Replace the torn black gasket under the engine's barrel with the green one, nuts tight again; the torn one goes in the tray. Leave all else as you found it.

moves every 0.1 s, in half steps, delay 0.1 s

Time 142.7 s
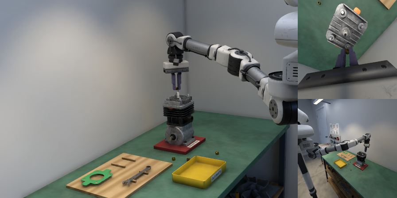C514 R528601702500600500400500491012e587563636

R617492528498582500500
R623500528498582500500
R614512524500582500500
R600526522500582500500
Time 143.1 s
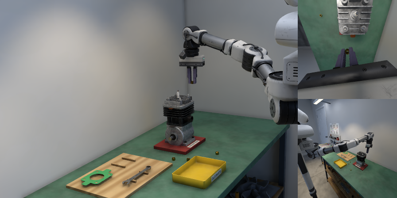C514 R552599707500600500413500549012e608563638

R578548518500582500500
R557570513500584500500
R533596509500584500500e544536502
R514614505500584502500e533542505
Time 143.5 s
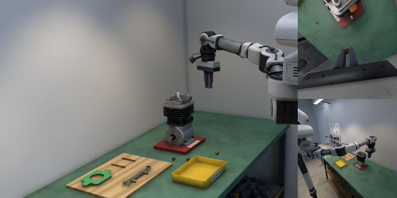C514 R567611711501600500456500590012e620568639

R504622502500582502500
R500626500500582500500
R500628500500584500500
R498628500500584500500
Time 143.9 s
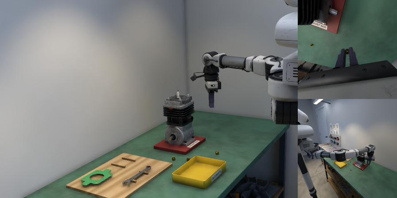C514 R568637711501600500515500599012e624579640

R500626500500582502500
R500622500500578502500
R500594500500556500500
R500560500500530500500
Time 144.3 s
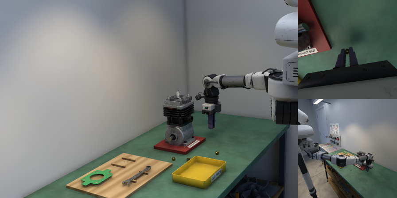C514 R568663711500600500567500575012e623591641

R500530500500512500500
R502514500
hold
R500504500
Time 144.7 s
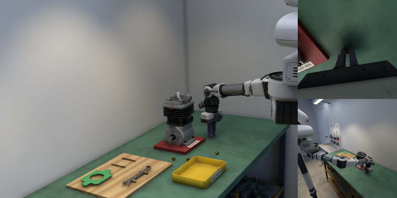C514 R568669711500600500573500569012e622593641

hold
hold
R500504500500500500510
hold
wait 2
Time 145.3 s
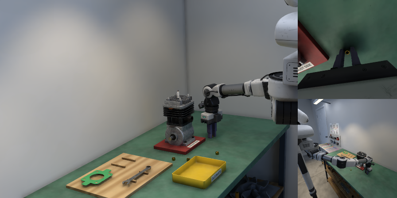C514 R568669711501600500573500568022e622593641

R500492502
R500478500500498500500
R500448500500496500500
R500414500500494500500
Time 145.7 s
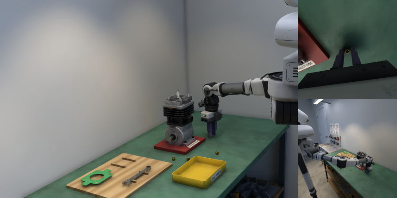C514 R568664711501600500572499569022e623591641

R500390500500494500500
R500380500500494500500
R500376498500492500500
R500374498500492500500
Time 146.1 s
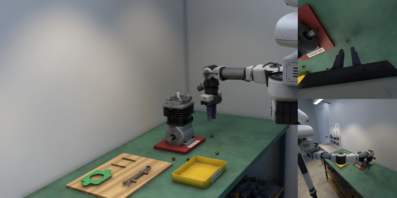C514 R568640711500600501569499573022e624578640

R500374500500492500500
R498374500500492500500
R494382497500494500500
R485394491498494500500
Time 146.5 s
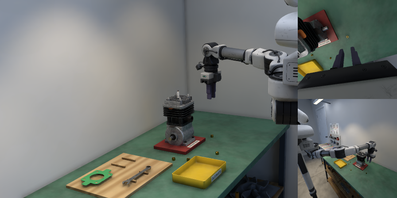C514 R568613711500600501565499576022e621566638

R466412483498492498540
R447434472500492498540
R426458460500492500540
R410478451500494500540
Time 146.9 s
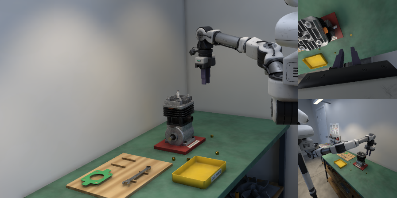C514 R558598705500600500560499580032e613559637

R397492444500494500540
R389500441500492500537
R397506446500492500500
R414516453500494500500
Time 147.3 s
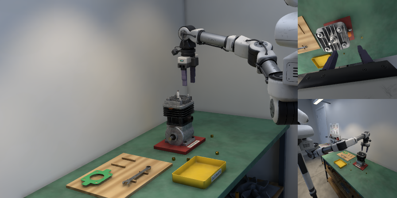C514 R535598694501600501556499583062e602558636

R443520469
R473512486
hold
hold
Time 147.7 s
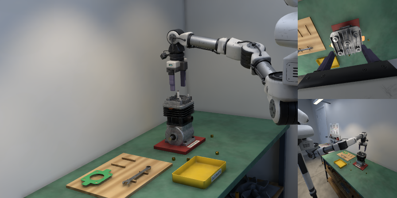C514 R528600690501600501555499584083e598558636

hold
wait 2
R500512500
R500528500
R500544502
